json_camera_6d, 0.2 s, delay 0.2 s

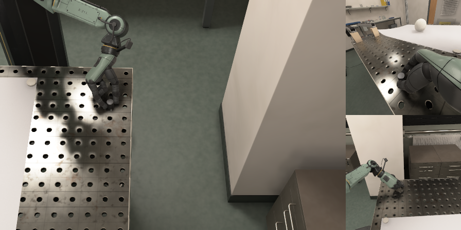R -221 -47 1602, 30 90 32, -86 40 -32, 11, tips 20 36 149, 21 77 150, 8 54 76, -13 52 67. Camera 1339, 6 -55 -83
{"arm": {"position": [-0.221, -0.047, 1.602], "rotation": [0.416, 0.180, -0.892, -0.859, 0.400, -0.320], "gripper": 0.011, "thumb": [0.020, 0.036, 0.149], "index": [0.021, 0.077, 0.150], "middle": [0.008, 0.054, 0.076], "ring": [-0.013, 0.052, 0.067]}}

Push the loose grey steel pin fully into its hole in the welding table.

{"arm": {"position": [-0.201, -0.087, 1.557], "rotation": [0.416, 0.179, -0.892, -0.859, 0.400, -0.320], "gripper": 0.022, "thumb": [0.020, 0.027, 0.149], "index": [0.020, 0.086, 0.149], "middle": [0.008, 0.053, 0.082], "ring": [-0.013, 0.050, 0.073]}}
